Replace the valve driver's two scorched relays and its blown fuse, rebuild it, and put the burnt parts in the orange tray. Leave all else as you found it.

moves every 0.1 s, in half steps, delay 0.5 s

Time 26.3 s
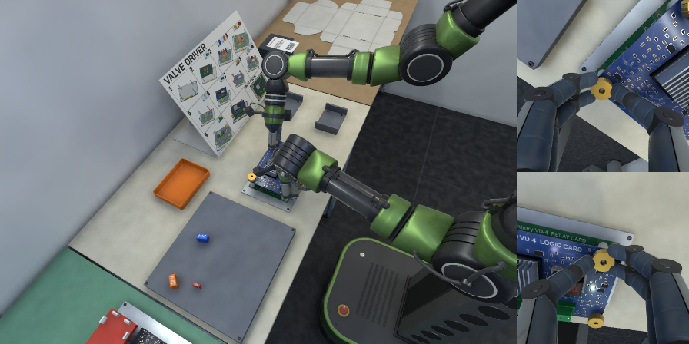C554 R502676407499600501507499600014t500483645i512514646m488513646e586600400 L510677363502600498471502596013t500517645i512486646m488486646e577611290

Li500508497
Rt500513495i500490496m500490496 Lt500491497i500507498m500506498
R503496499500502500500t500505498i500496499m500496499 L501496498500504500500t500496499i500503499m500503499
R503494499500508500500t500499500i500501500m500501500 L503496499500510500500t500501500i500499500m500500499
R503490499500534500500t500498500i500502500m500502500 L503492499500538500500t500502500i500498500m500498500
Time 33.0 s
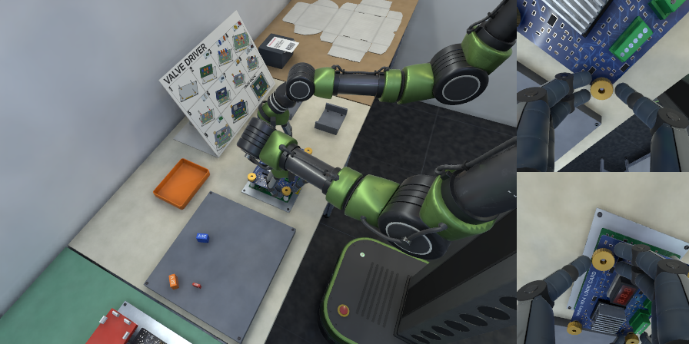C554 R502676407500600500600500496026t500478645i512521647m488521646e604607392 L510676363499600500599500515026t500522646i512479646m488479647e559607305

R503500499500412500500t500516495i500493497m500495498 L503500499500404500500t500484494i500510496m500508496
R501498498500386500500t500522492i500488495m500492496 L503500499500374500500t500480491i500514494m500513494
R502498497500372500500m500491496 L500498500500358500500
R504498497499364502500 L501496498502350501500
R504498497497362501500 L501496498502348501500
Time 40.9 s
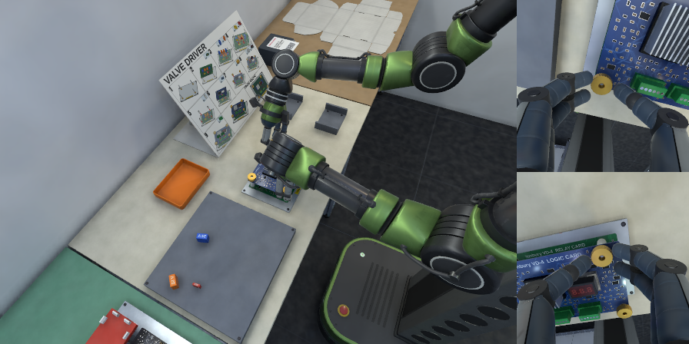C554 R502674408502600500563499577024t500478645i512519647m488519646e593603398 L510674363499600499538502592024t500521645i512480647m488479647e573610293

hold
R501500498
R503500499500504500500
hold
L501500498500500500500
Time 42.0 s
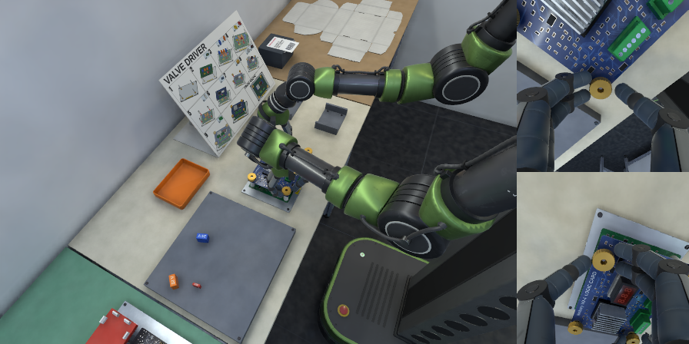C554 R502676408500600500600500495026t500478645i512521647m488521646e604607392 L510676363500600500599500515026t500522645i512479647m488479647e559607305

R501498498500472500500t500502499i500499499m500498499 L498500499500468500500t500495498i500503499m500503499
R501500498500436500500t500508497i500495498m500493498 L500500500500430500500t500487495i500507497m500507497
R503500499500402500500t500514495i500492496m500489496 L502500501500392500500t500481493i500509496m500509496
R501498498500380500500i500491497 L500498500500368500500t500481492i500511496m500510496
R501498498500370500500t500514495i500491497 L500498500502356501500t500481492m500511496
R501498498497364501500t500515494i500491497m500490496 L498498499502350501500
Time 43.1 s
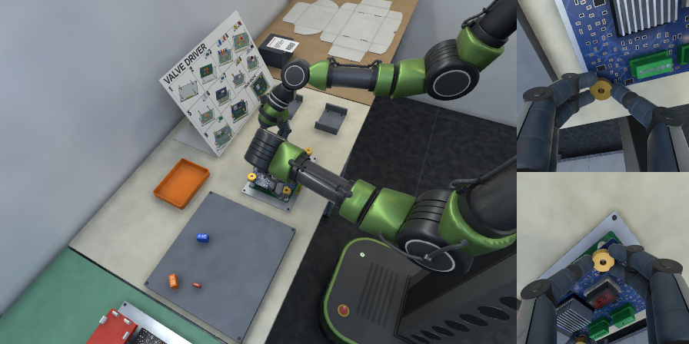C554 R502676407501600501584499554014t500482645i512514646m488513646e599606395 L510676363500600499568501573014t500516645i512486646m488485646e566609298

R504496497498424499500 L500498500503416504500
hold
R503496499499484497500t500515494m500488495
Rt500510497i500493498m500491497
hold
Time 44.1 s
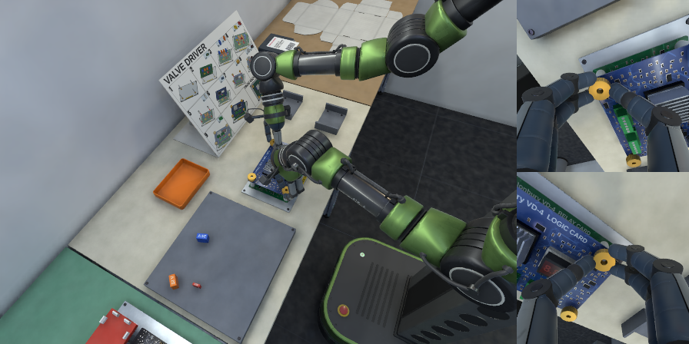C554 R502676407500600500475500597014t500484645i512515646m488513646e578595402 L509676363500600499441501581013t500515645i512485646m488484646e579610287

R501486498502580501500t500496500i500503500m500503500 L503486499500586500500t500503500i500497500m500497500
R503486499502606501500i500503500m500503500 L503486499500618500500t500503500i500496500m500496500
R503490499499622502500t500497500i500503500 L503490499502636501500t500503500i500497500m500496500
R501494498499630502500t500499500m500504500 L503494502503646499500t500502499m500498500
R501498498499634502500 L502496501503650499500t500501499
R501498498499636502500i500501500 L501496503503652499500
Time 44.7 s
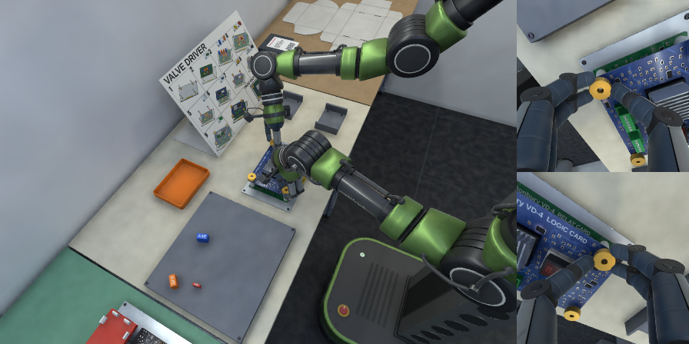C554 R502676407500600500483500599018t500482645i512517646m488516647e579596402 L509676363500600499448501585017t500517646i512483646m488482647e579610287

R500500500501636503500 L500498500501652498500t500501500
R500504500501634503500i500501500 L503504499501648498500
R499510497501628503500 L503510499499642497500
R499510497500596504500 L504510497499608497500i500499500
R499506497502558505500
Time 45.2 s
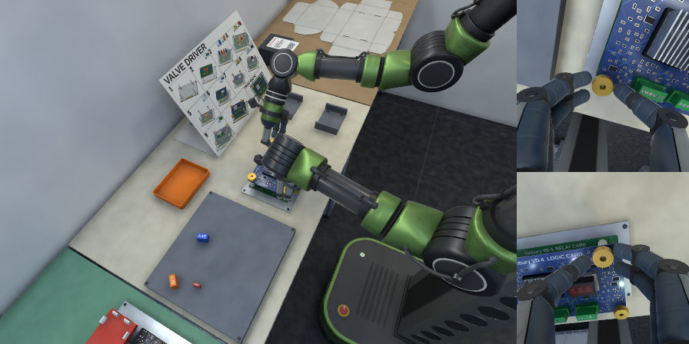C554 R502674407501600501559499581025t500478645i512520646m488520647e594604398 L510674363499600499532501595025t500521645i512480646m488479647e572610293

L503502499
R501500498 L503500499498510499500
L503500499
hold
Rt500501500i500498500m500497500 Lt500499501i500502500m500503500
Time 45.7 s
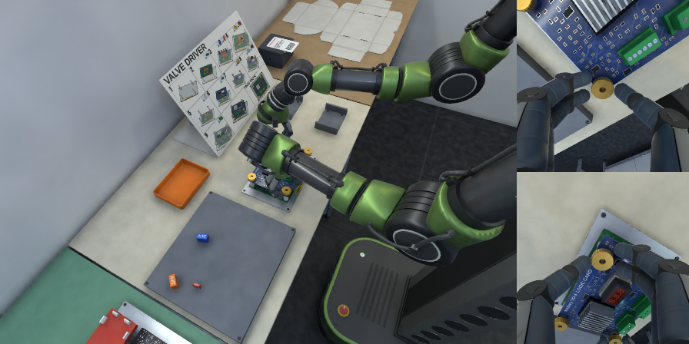C554 R502676408502600500600498507026t500478645i512521647m488521647e603607392 L510676363499600501596501527025t500522645i512479646m488479647e560608303

R503500499500498500500t500509500i500490500m500494500 L501500498500498500500t500491501i500510500m500505500
R503500499498496499500i500493500 L501500498500494500500m500505500
R503500499498494499500t500504500m500494500 Lt500494500i500505500m500505500
R503500499499492497500t500498500i500500499m500497500 L501500498499490502500t500501499i500500499m500505500
R503500499501466498500t500506497i500494498m500495498 L501500498497462501500t500494498i500504499m500502499
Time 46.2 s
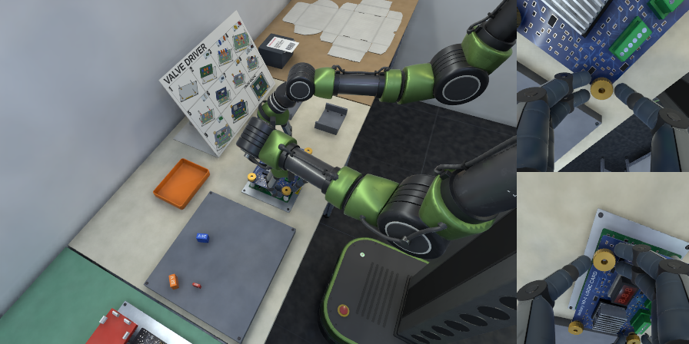C554 R502676408500600500600500495026t500478645i512521647m488521647e604607392 L510676363500600500599500514026t500522645i512479646m488479647e558607305

R503500499501430498500t500514494i500490496m500492496 L501500498498422499500t500487495i500509497m500507497
R503500499500396500500t500519492i500486495m500489495 L502500501500386500500t500482493i500512496m500509496
R504498497499376502500i500488496m500491497 L500498500502364501500t500483493m500510496
R504498497499368502500t500518493m500491497 L500498500502354501500t500482492i500511496m500510496
R504498497497364501500i500489496 L500498500502350501500t500480492i500512496m500511496
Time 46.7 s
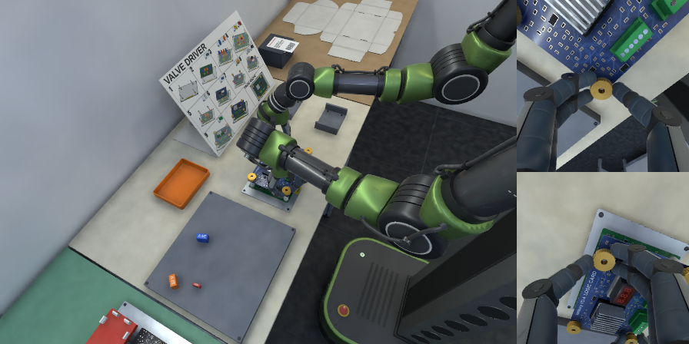C554 R502676408500600500600500498018t500481646i512517647m488516647e603607392 L510676363500600500599500517017t500518647i512484647m488483647e559607305

R504498497497362501500 L500498500502348501500i500512495
R504498497497362501500 L498498499502348501500t500481492m500511496
R504498497497366501500 L499498497503352502500i500513495m500512496
R504498497498374499500 L499498497503360502500
R504496497497396498500 L500498500503386504500
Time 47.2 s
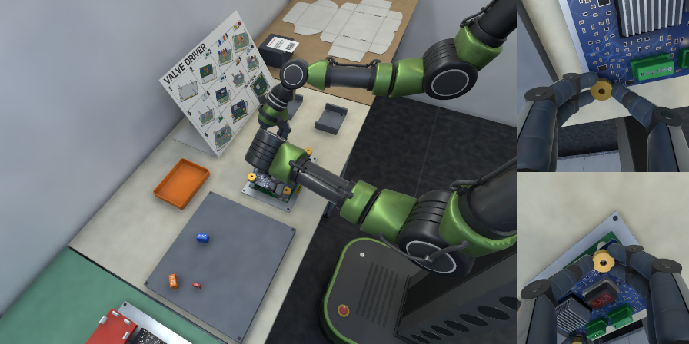C554 R502676407501600501582498557014t500483645i512514646m488513646e598605395 L510676363500600499565501576014t500516646i512486646m488485646e567610298

R504496497497432498500 L500498500503426504500
R503496499498464499500 L502498501503462504500
R503498499i500487495m500489495 Lt500483493i500511496m500511496
Lt500487495i500509497m500508497
hold
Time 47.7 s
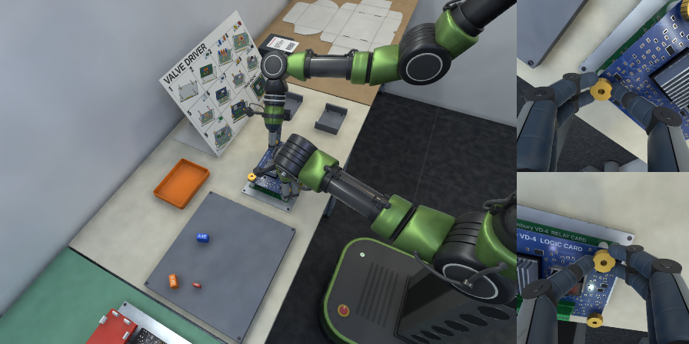C554 R502676407499600501505499600014t500483645i512514646m488514646e584599400 L510676363502600498469502595013t500516646i512487646m488485646e578611289

hold
R503496499500504500500t500509497i500493498m500494498 L503496499500504500500t500493497i500506498m500505498
R503494499500512500500t500501500i500499500m500499500 L503494499500514500500t500499500i500501500m500501500
R503490499500542500500t500499500i500501500m500501500 L503490499500544500500t500501500i500499500m500499500
R503486499500572500500t500498500i500502500m500502500 L503486499500580500500t500502500i500497500m500497500
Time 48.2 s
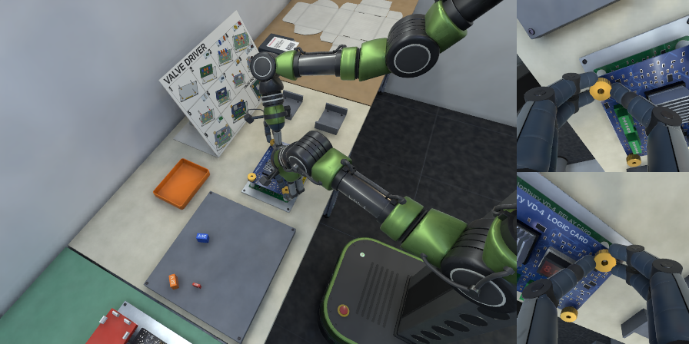C554 R502676407499600500475499597013t500484645i512515646m488514646e578595402 L509676363500600500441500580013t500516645i512486646m488484646e580610287

R503486499500602500500t500497499i500503499m500503499 L503486499500612500500t500503500i500496500m500496500
R503488499500620500500i500503499 L504490500502632501500t500504499i500495499m500495499
R501494498500630500500m500502500 L503494502503644499500t500503499i500496500m500497500
R501496498499634502500t500499500i500503500m500502500 L501496503503650499500t500503499m500499500
R500498500499636502500t500499501m500502501 L501496503503652499500t500501500
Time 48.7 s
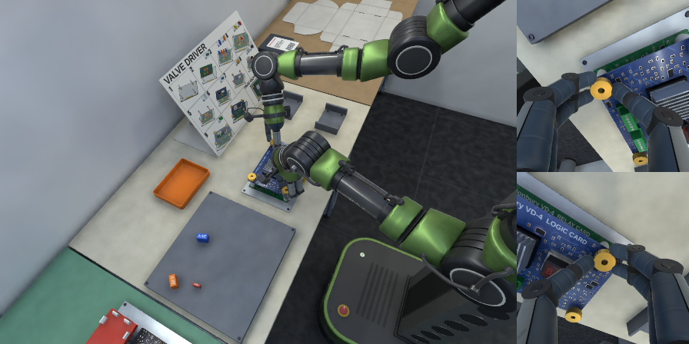C554 R502676407500600501486499599017t500482645i512517647m488516647e579596401 L509676363501600499451501587017t500518646i512484647m488483647e580610287

R500498500499636502500t500498501 L502498501501652498500
R500504500501634503500m500502501 L503502499499650497500
R501510498500630504500m500501500 L504510497499644497500
R499512497502604505500 L504512497499616497500
R499506497502564505500 L504508497499572497500
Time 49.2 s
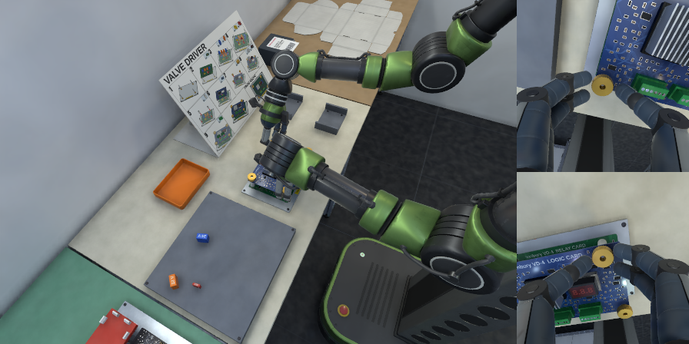C554 R502674407502600501563498578023t500480644i512520646m488519646e593603398 L510674363499600499538501592027t500523645i512479647m488479646e573610293

R497502496501530503500
L503500499498512499500
hold
hold
Lt500499500i500501500
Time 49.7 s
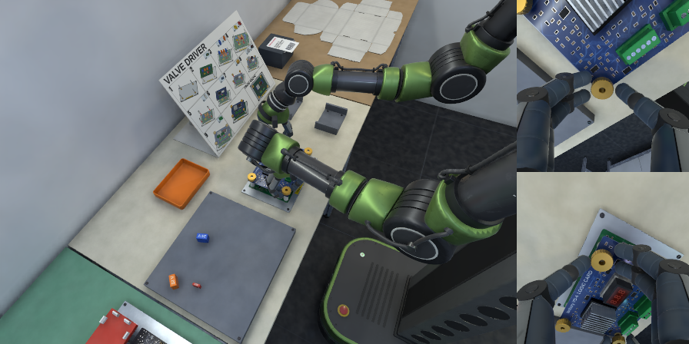C554 R502676408501600500600499504026t500478645i512521646m488521646e603607393 L510676363499600500597501524026t500523645i512479647m488479646e560608303

R502498501t500509500i500492500m500491500 L501498498500498500500t500491500i500505500m500509500
R503498502502498501500t500502500i500499500m500498500 L500498500500496500500t500490500m500510500
R503498502502496501500t500508498i500494499m500494499 L500498500500494500500t500495500i500505500m500505500
R504498500502488501500t500499500i500495500m500499500 L500498500500488500500t500500499i500506500m500500499
R503498499500458500500i500496500m500499500 L500498500500454500500t500493497i500505498m500505498
R504498497500424500500t500502499i500501500m500499500 L500498500500416500500t500485494i500508496m500510496
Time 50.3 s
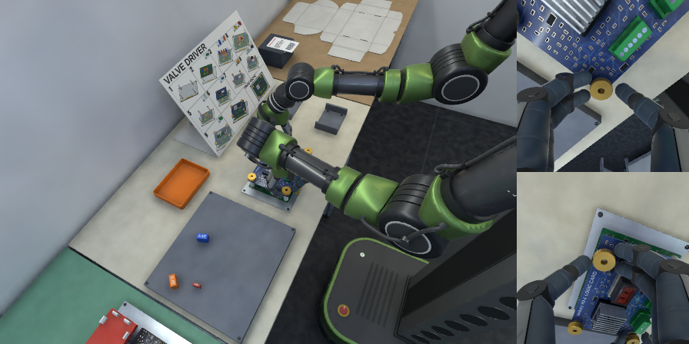C554 R502676407500600500600499496026t500478645i512521646m488521646e603607392 L510676363500600500599500515026t500523645i512479647m488479646e558607305

R503498499498392499500t500511496i500496498m500494498 L500498500500380500500t500484494i500508496m500511497
R502498497499374502500t500516494i500492496m500490496 L500498500502362501500
R502498497497366501500t500517493i500490496m500489496 L500498500502352501500t500484493i500508497m500511496
R502498497497364501500t500517493m500490496 L500498500502350501500t500482493i500510497m500512496
R504498497497362501500 L498498499502348501500t500482492i500510496m500512495
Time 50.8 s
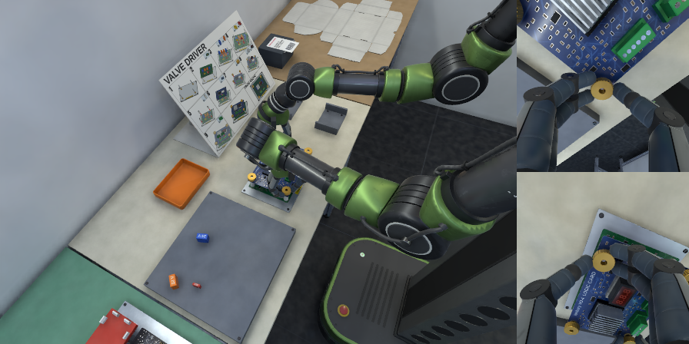C554 R502676408500600501600500503019t500480646i512516647m488517647e604607392 L510676363500600499597500523017t500519646i512484647m488484646e559607305

R504496497497362501500 L498498499502350501500
R505496498497368501500 L499498497503356502500
R505496498498376499500 L499498497503364504500
R505496498498402499500 L500496500503394504500
R505496498499438497500 L500496500503434504500
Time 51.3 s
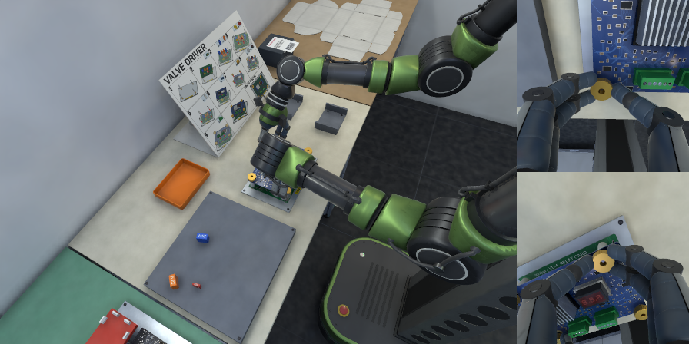C554 R502676408500600501567499574014t500483645i512513645m488514646e596604397 L510676363501600499544501590014t500517645i512485646m488486646e570610295

L500496500503468504500
R505496498499490497500 Lt500488496i500506498m500509497
hold
Lt500487495i500507497m500511496
Rt500513495i500491497 Lt500489496i500507498m500510497
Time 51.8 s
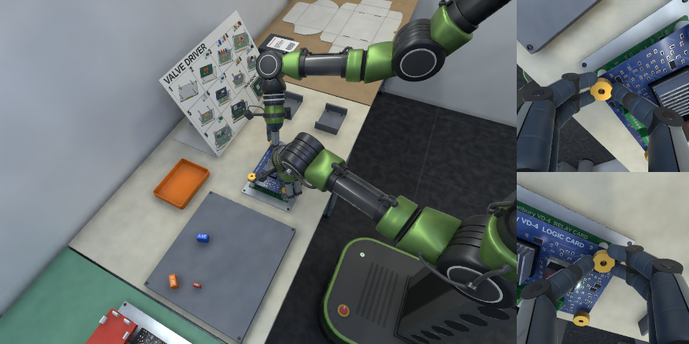C554 R502676407499600500488500599014t500483644i512513645m488514646e581597401 L509676363502600499453502588013t500516645i512486646m488486646e579610288

R504496500500504500500t500506498i500496499m500495499 L501496498499502502500t500495498i500503499m500505498
R504496500500506500500t500499500i500499500m500500501 L501496498500506500500t500501500i500501500m500499500
R504492500500528500500t500498500i500502500m500502500 L503492499500532500500t500502500i500499500m500499500
R503488499501560498500t500497500i500503500m500503500 L503488499500566500500t500503500i500497500m500497500
R503486499501592498500m500502499 L503486499500600500500t500503500i500496500m500496500
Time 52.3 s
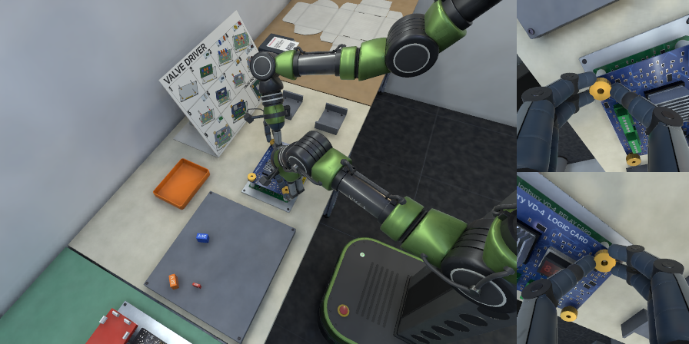C554 R502676407500600500475500597014t500484644i512514645m488515646e578595402 L509676363501600500441500580014t500516645i512485646m488485647e580610287

R501488498500616500500 L503488499500626500500t500503500
R501492498499628502500 L503492502502640501500
R500496500499634502500 L503496504503648499500
R500496500499636502500i500501500m500502500 L503498502503652499500
R500498500501636503500t500499500i500502500 L502498501501652498500m500499500
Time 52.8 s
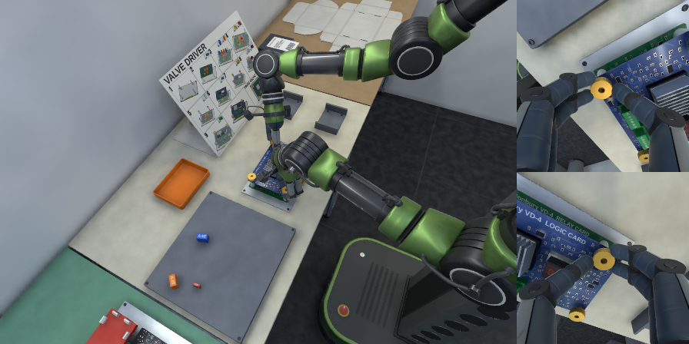C554 R502675407500600500493500600019t500481645i512517646m488517646e580596401 L509675363501600499458501591019t500519645i512483646m488482647e579610287

R501500498501636503500t500498501i500503501m500502501 L503500499501650498500i500499500
R501508498501632503500 L503506499499646497500t500501500
R499510497500618504500 L504512497499630497500
R498508499502580505500 L504510497499590497500
R498504499 L504504497499550497500
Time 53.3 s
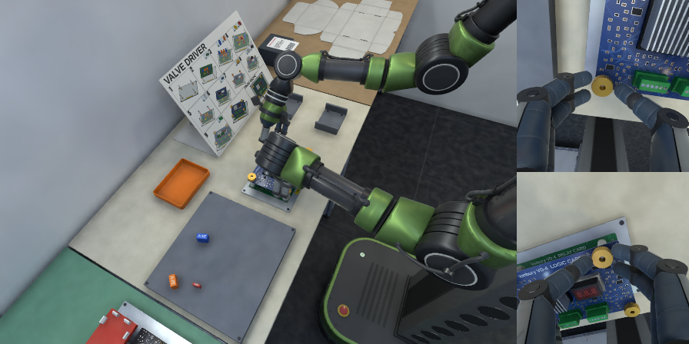C554 R502674408501600500572499570021t500480645i512518646m488519646e595604397 L510674363499600499549501587025t500521645i512480647m488479647e571610294

R499500497501516503500 L503500499
R501500498m500501500
Ri500501500
hold
Rt500506500i500495500m500495500 Lt500494500i500505500m500506500
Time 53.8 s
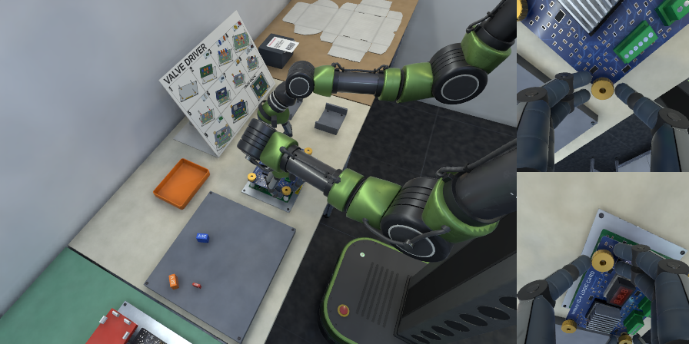C554 R502676408500600500600500500025t500478646i512520646m488520647e604607392 L510676363499600500598500520026t500522645i512479647m488479647e560608304

R503498499501498498500i500495500 L503500499500496500500t500490500
Rt500506500m500495500 L503500499500494500500t500495500i500505500
R504500497501496498500t500501500i500495500m500494500 L501500498500494500500t500501500i500505500m500506500
R504500497500484500500t500500499i500499500m500494500 L501500498500482500500i500505500m500501499
R504500497500450500500t500507497i500496498m500496498 L501500498500446500500t500497499i500501500m500502499
R504500497500416500500t500515495i500492497m500493497 L503500499500406500500t500488496i500504498m500506497
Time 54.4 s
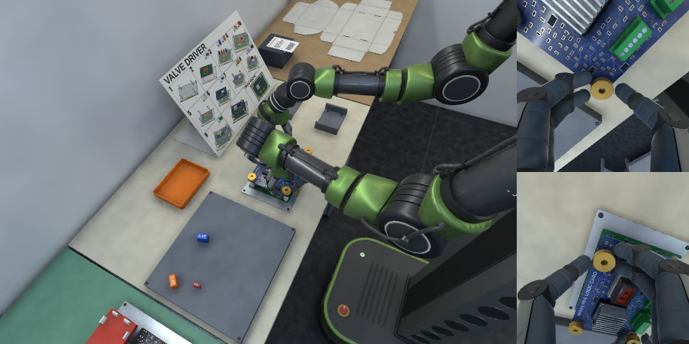C554 R502676408500600500600500496025t500479646i512521647m488521647e604607392 L510676363500600500599500514025t500522645i512479647m488479647e558607305

R501498498500388500500t500519493i500489496m500492496 L503500499500376500500t500482493i500508496m500511496
R502498497500372500500t500516494i500492497m500494497 L502498501500360500500t500481492i500511495m500514495
R504498497497366501500t500516494i500491497m500492497 L500496500500352500500
R504498497497362501500t500518492i500490496m500491496 L500496500502350501500m500512496
R504498497497362501500i500489496m500490496 L500496500502348501500
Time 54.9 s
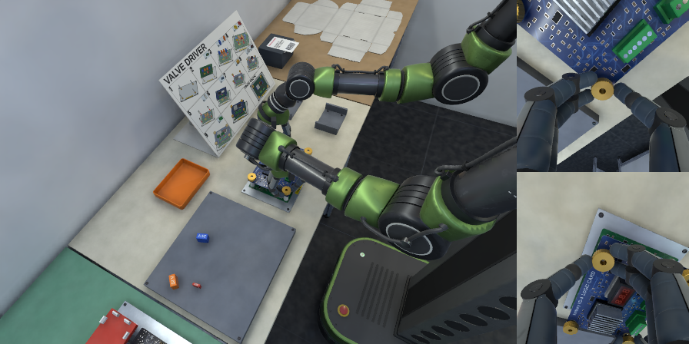C554 R502676407501600500600499505017t500481646i512516647m488514647e604607392 L510676363500600500597500525018t500520646i512485647m488483647e559608304

R505496498497362501500 L499496497502350501500
R505496498498370499500 L499496497503356502500
R505496498498378499500 L501496498503366504500
R505496498499410497500 L500492500503402504500
R505496498499446497500 L500488500503442504500
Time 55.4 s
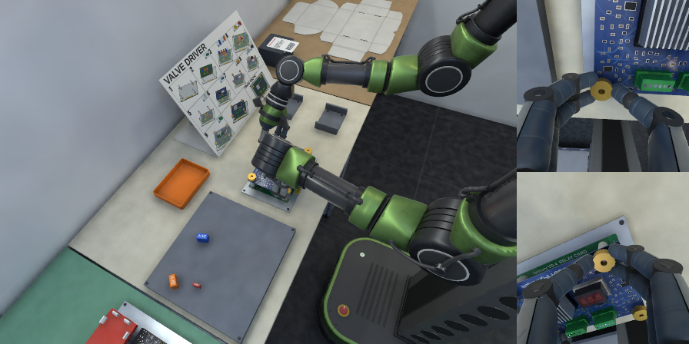C554 R502676407501600502565498576014t500483645i512515646m488514646e595604397 L510676363501600498540501592013t500516645i512486646m488486646e570610295

R503496499499476497500 L500486500
hold
hold
hold
hold
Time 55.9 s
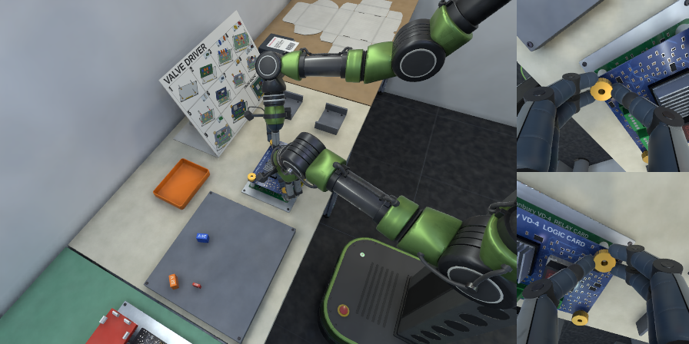C554 R502676407499600501486499599013t500484645i512515646m488514646e581597401 L510676363502600499450501587013t500516645i512486646m488486646e579610288

hold
hold
Lt500484493i500512495m500514494
R505494498
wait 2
R503496499
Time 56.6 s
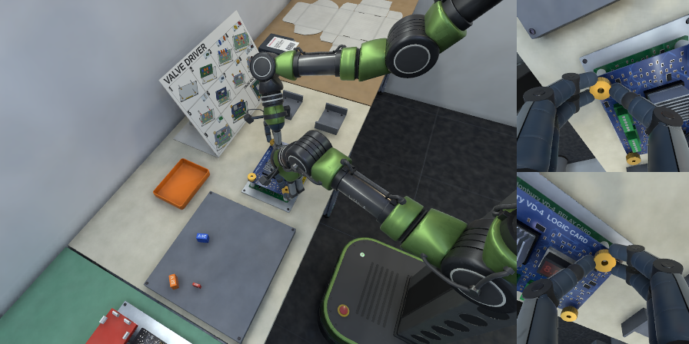C554 R502676407500600501475499597013t500484645i512515646m488514646e578595401 L509676363501600500441500581013t500515645i512486646m488485647e580610287

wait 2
R503494499500504500500t500514495i500489496m500490496 L503492499500502500500t500487495i500510496m500512495
R503492499500512500500t500506498i500495498m500496498 L503492499500512500500t500494498i500504498m500505498
R503488499499540502500t500499500i500501500m500501500 L503490499500544500500t500501500i500499500m500499500
R503482499499572502500t500498500i500502500m500502500 L503488499500580500500t500502500i500498500m500498500
R503482499500602500500t500497500i500503500m500503500 L505490498500612500500t500503500i500497500m500497500
R503488499500620500500t500497500i500503500m500503500 L505494498500634500500t500504500i500496500m500497500
R501496498500630500500i500503500m500503500 L504500500503646499500
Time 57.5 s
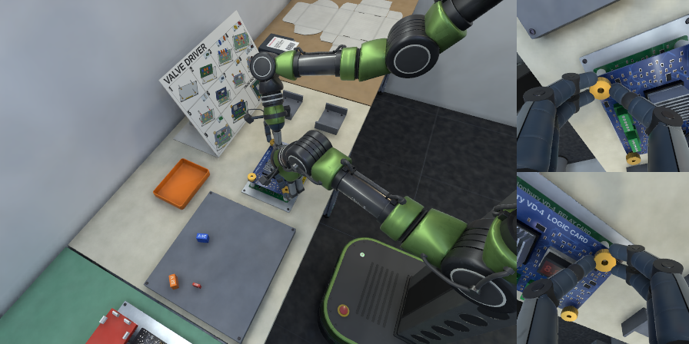C554 R502676407500600501476499597014t500484645i512515646m488514646e578595401 L509676363501600500441500581013t500516645i512486646m488485647e580610287

R500498500499634502500m500503500 L503500502503650499500t500503500m500498500
R501498498499636502500t500499500i500502500 L503498502504652497500t500501500m500498499
R501498498501636503500t500499500 L504498500501652498500i500499500
R501502498501634503500t500499500m500501500 L505502498499650497500i500499500m500499499
R501510498501630503500t500499500 L506510497499644497500
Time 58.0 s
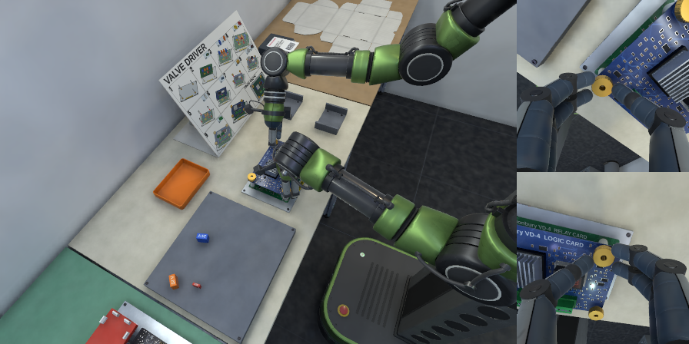C554 R502674407501600501523499597020t500481645i512518646m488518646e587600400 L510674363500600499488501599021t500519645i512482646m488481647e577610290

R498512499500604504500 L506512497497616496500t500501500
R498508499502564505500 L504510497497572496500
L504504497
R501500498
R504498497500504500500
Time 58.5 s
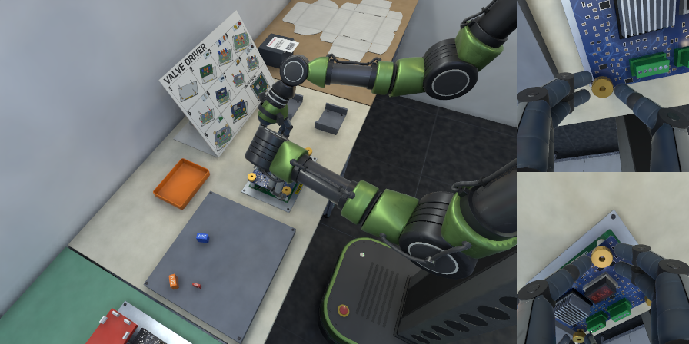C554 R502674408502600501591498541025t500478645i512521647m488521646e601606394 L510674363499600500579501562025t500522645i512480647m488478647e565609299

R504498497 L503498499500502500500
hold
hold
hold
hold
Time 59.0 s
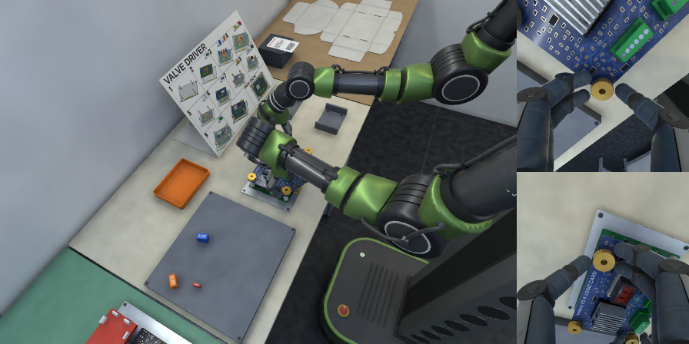C554 R502676408500600500600500496026t500478646i512521647m488521646e604607392 L510676363500600500599500515026t500523645i512479647m488478646e558607305

L501500498
R503500499
hold
L501500498
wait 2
R501500498t500501500i500499500 Li500501500m500501500
R500500500500498500500t500505500i500495500m500491500 L503498499500498500500t500491500i500505500m500509500
